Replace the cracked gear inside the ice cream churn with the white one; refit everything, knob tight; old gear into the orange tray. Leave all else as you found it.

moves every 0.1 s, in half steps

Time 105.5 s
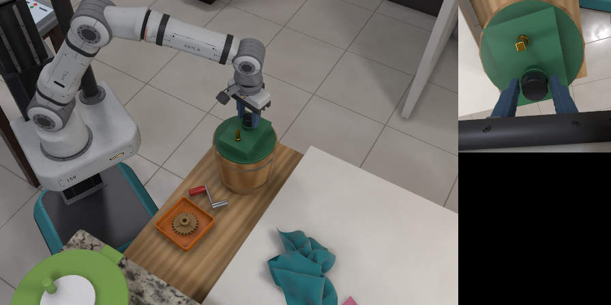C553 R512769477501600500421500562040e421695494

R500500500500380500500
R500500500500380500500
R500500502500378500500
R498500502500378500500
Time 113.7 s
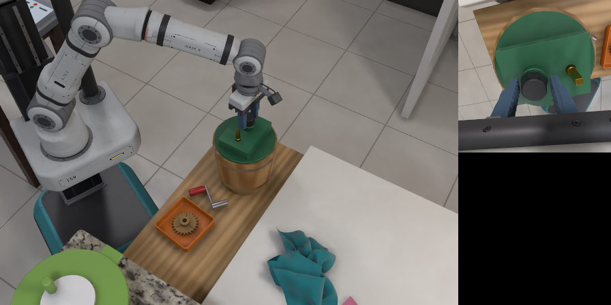C553 R512769477500600500435500424040e422695494

hold
hold
R500500500500500500460
hold
hold
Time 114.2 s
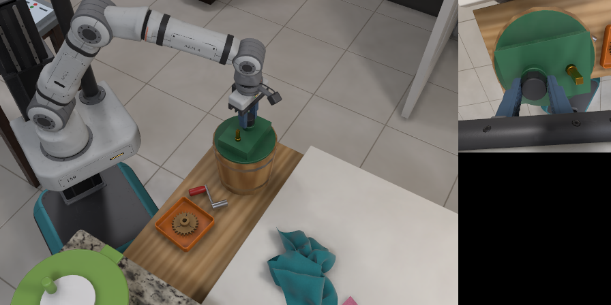C553 R512769478500600500436500423031e421695494

hold
hold
hold
R500500498500518500500
R500500498500560500500
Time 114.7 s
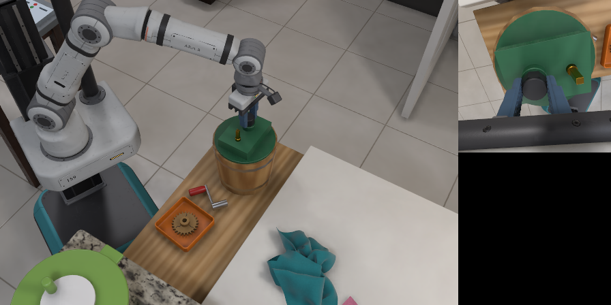C553 R512769478500600500433500426030e422695494

R500500498500600500500
R500500498500620500500
R500500498500622500500
R500500498500622500500
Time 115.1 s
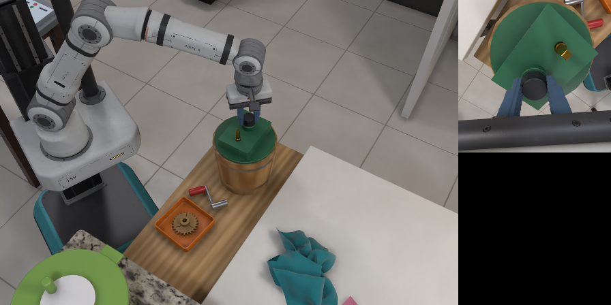C553 R512769478500600500400500491030e422695494

R498500498500622500500
R498500498500624500500
R498500498500624500500
R498500498500622500500
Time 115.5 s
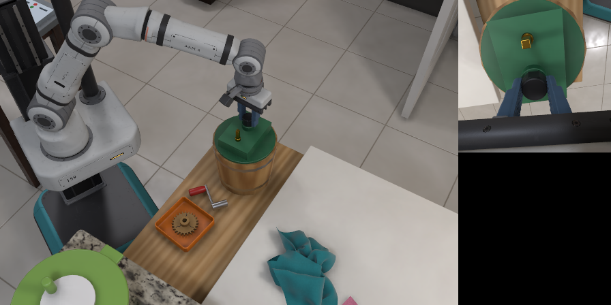C553 R512769478500600500428500569030e421695494

R498500498500622502500
R498500498500622502500
R498500500500624502500
R498500500500624502500
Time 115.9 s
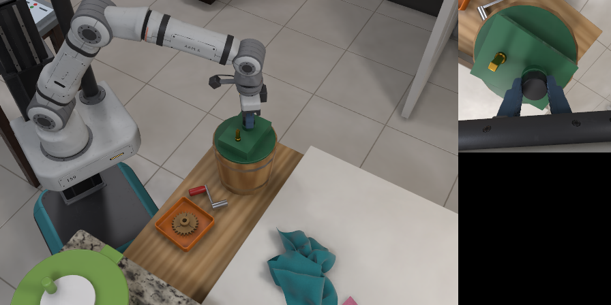C553 R512769477501600500503500600030e421695494

R498500500500622502500
R498500500500620502500
R498500500500622502500
R498500500500622502500
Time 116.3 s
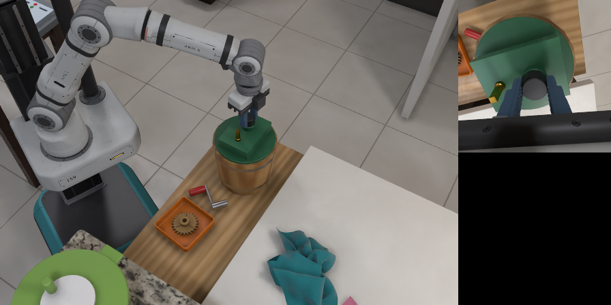C553 R512769477501600500577499563030e421695494

R498500500500622502500
R498500500500620502500
R498500502500622502500
R498500502500622502500
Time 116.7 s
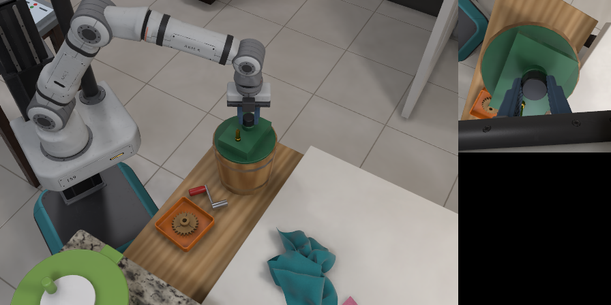C553 R512769477501600500599499484030e421695494

R500500502500622500500
R500500502500620500500
R500500500500620500500
R500500500500622500500
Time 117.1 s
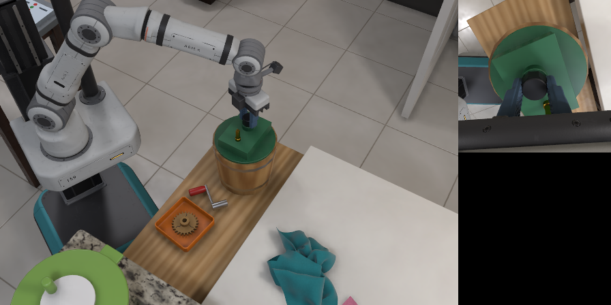C553 R512770477500600500554499416030e421695494

R500500500500604500500
R500500500500562500500
hold
hold
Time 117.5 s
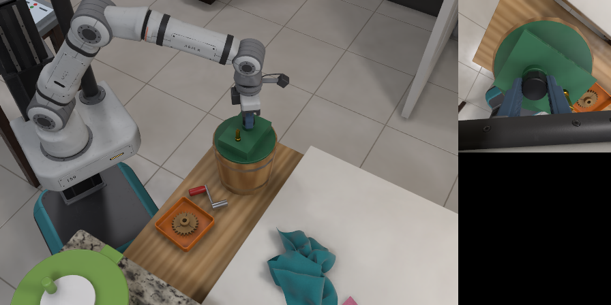C553 R512770477500600500508500400030e421695494

hold
R500500500502500500514
R500500500502500500510
hold
hold
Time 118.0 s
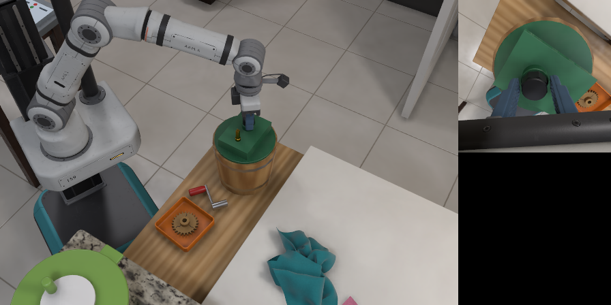C553 R512770477500600500508500400040e421695494

hold
R500498500
R500498500500482500500
R500500500500438500500
R500500500500398500500
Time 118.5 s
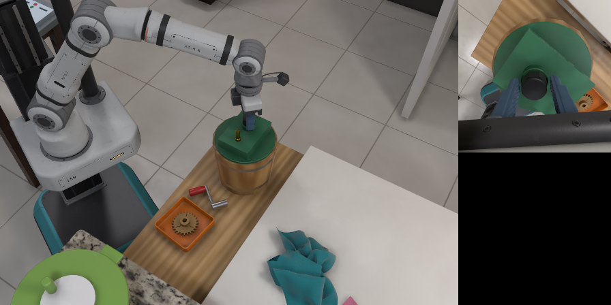C553 R512769477500600500525500403040e422695494

R500500500500380500500
R500500500500378500500
R500500502500378500500
R500500500500376500500
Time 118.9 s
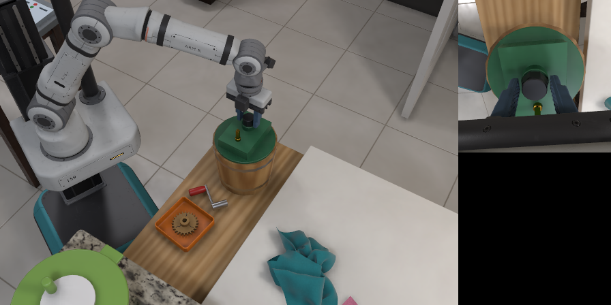C553 R512770477500600500589500454040e422695494

R500498500500376500500
R498498500502378500500
R500500500502378500500
R500500500500378500500
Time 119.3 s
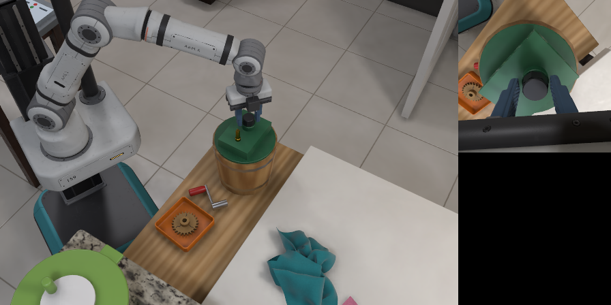C553 R512769477500600500593500537040e422695494

R500500500500376500500
R500498500500376500500
R500500500500378500500
R500500500500378500500
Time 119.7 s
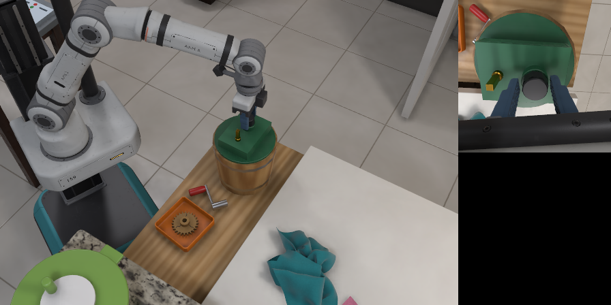C553 R512769477500600500532500595040e422695494

R498500500500376500500
R500498500500376500500
R500500500500378500500
R500500500500378500500
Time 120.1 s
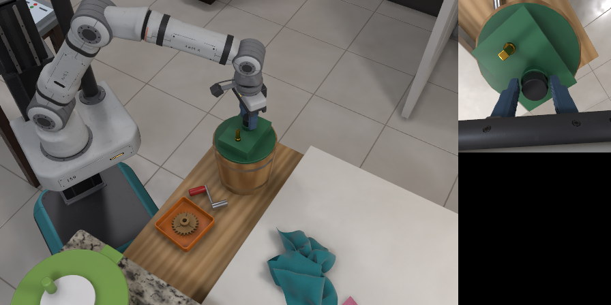C553 R512769477500600500449500586040e421695494

R500500500500378500500
R500500500500378500500
R500500502500376500500
R500500500500394500500
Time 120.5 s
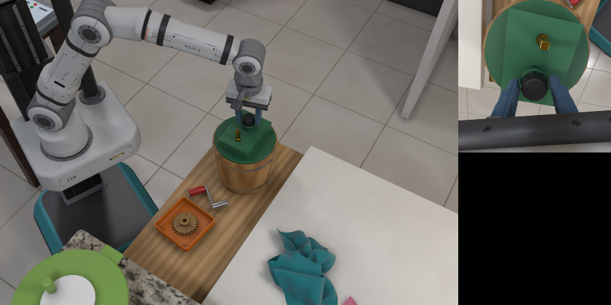C553 R512770477500600500402500518040e422695494

R500498500500438500500
hold
hold
hold
R500500500500500500460
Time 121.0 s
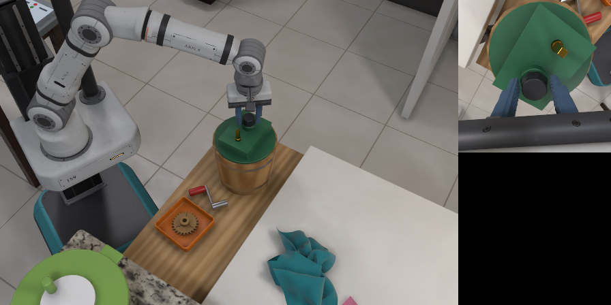C553 R512769477500600500400500491040e422695494

hold
hold
hold
hold
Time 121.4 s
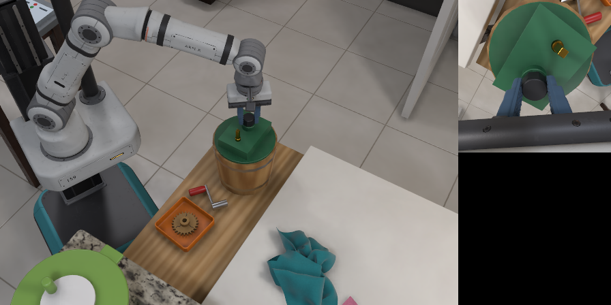C553 R512769477500600500400500491031e422695494

hold
R498500500500518500500
R498500500500560500500
R498500500500598500500
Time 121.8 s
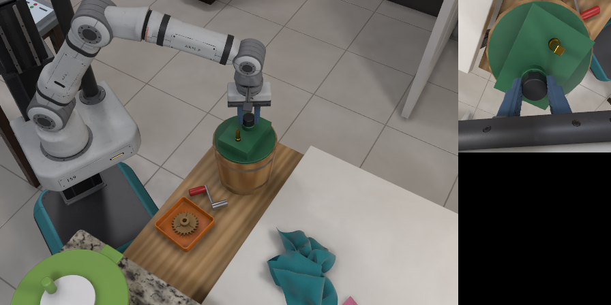C553 R512769477500600500400500508030e422695494

R498500500500614500500
R498500500500618500500
R498500500500618500500
R498500500500618500500
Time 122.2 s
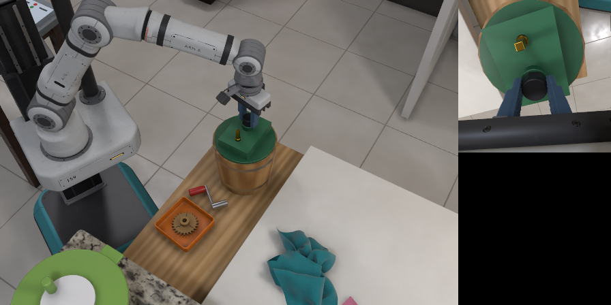C553 R512770477500600500436500577030e422695494

R498500500500618500500
R498500500500618500500
R498500500500618500500
R498500500500618500500
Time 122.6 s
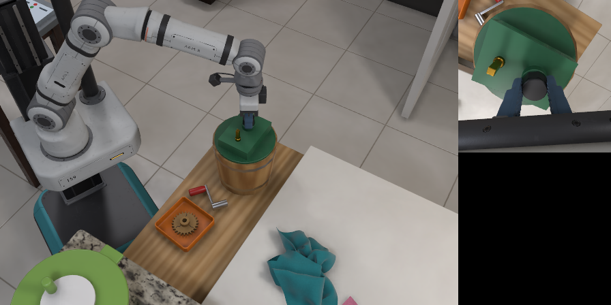C553 R512770477500600500513500599030e421695494

R498500500500618500500
R498500500500618502500
R498500500500618502500
R498500500500604502500
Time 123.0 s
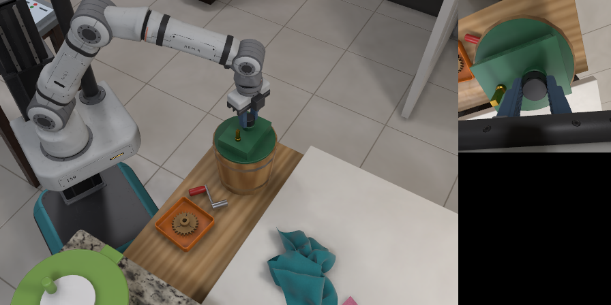C553 R512770477501600500581499558030e421695494

R498500500500574502500
R498500500500546502500
R498500500500532502500
R498500500500528502500
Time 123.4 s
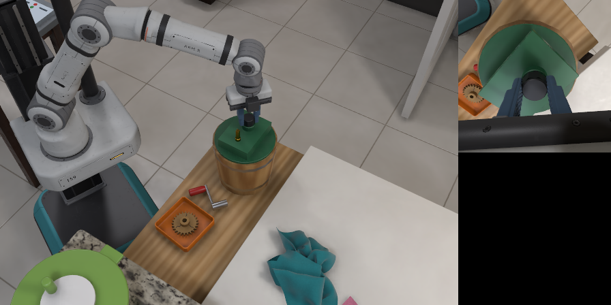C553 R512770477501600500598499522030e421695494

R498500500500530502500
R498500500500530502500
R498500500500530502500
R498500500500528502500
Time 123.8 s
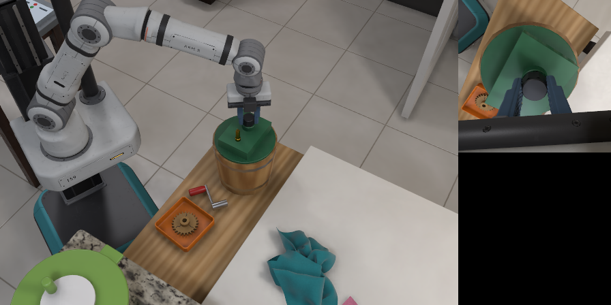C553 R512770477501600500600499503030e421695494

R498500500500522502500
R498500500500516502500
R498500500500514502500
R500500500500500500500
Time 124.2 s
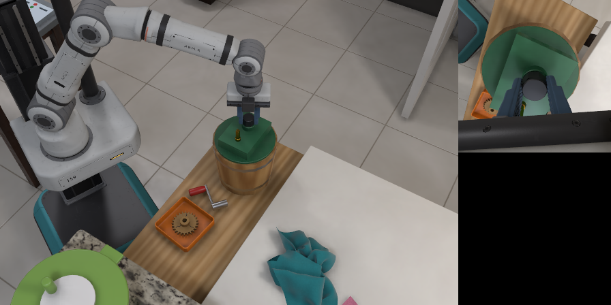C553 R512770477501600500600499492030e421695494

hold
hold
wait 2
R500500500500496500514
R500500500500496500512
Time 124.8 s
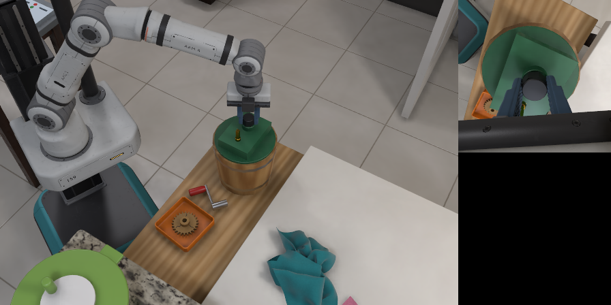C553 R512770477501600500600499492030e421695494

hold
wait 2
R500498500500500500500
hold
hold
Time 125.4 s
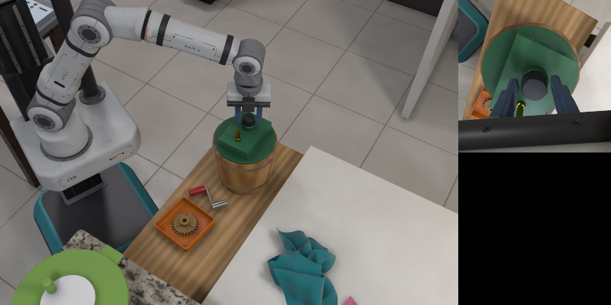C553 R512770477501600500600499494042e421695494

R500496500500500500493
R498474500
R496448498502502500500
R481430485508512501500
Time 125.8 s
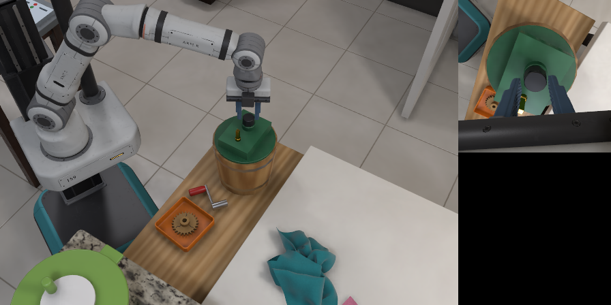C553 R512763477501600501600499493035e421694494

R462436469516526497500
R436470447533548492500
R421508434545566487500
R417544424550578480500
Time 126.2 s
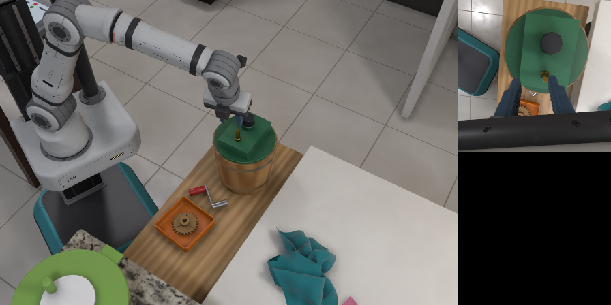C553 R499759466511597523591499458035e409689488

R425562426548582472500
R431576427543582463500
R439584425539580459500
R447594428529572460500
